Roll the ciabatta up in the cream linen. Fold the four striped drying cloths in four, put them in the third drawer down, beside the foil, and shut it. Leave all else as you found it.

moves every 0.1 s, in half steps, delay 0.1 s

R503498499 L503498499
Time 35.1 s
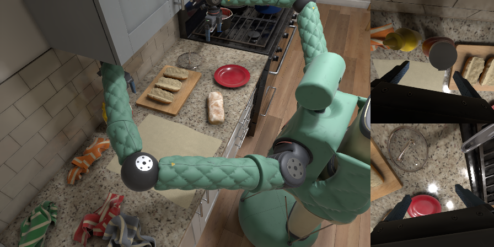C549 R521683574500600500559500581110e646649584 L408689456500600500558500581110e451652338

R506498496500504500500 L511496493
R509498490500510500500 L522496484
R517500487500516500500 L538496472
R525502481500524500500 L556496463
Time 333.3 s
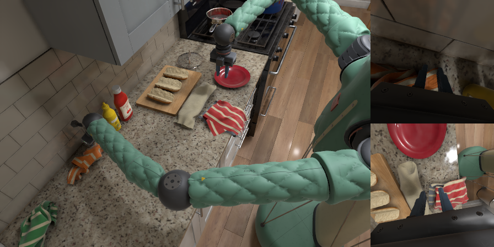C549 R525686485500600500588500453031e618616569 L363725423460589521543498590024e479659326

hold
L502504494498500499493
hold
L501502496500500500496
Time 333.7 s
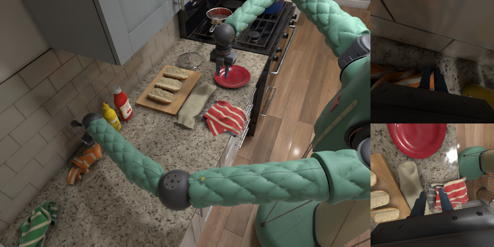C549 R525685485500600500588500453031e618616569 L363725423460589521543498590011e479659326

hold
L502502494500498500497
hold
hold
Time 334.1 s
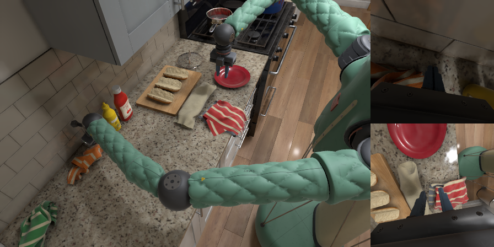C549 R525685485500600500588500453031e618616569 L363725423460589521542497590002e479659326

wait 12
L501486492
L500468485
L502438480501502503500
L504416474503502505500
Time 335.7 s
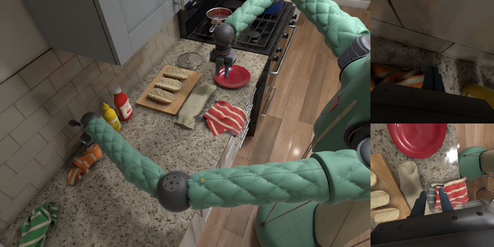C549 R525686485500600500588500453031e618616569 L362719421459589522543498590002e478656322

L505406470503500505500e497462482
L507404471
L512402470503500505500
L512408468503500505500
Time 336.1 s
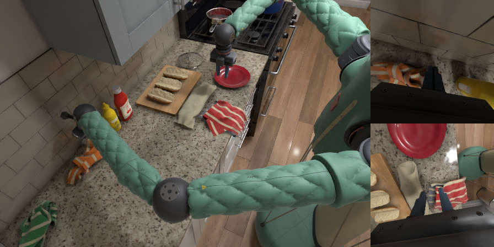C549 R525685485500600500588500453031e618616570 L364699415456587523543498590002e478646311

L515410467503498505500
L518408464502498507500e503466472
L521408461501498509500e505466466
L527406460504498508500e508468463
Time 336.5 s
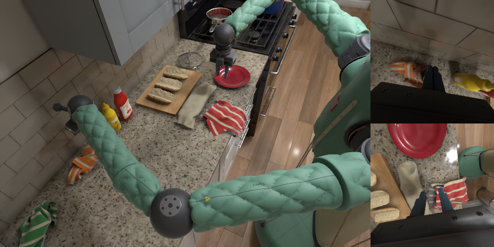C549 R525685485500600500588500453031e618616570 L367679407450584523542499591002e480638299

L531412462504498508500
L530412459502500507500
L534410460502498507500
L537412464502498507500e513472466
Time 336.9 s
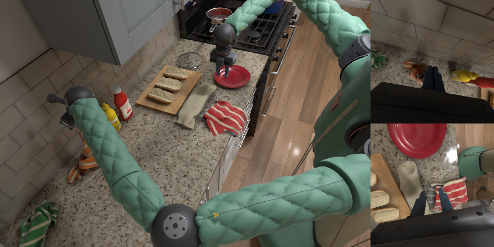C549 R525685485500600500588500453031e618616570 L374660399445580525540499592002e483631287

L539416469501498509500e511472472
L541416469502498507500e514474471
L546414473502498507500
L548414475504496508500
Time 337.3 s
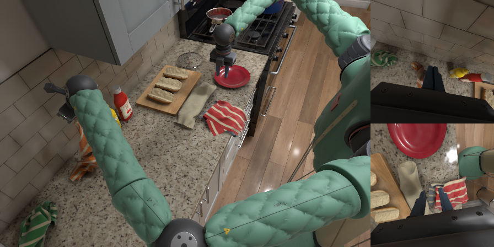C549 R525685485500600500588500453031e618616570 L382642393440576525539500592002e488624277

L549418478504496508500
L553420479503496509500e513474479
L555422480501496509500
L559420481502496507500
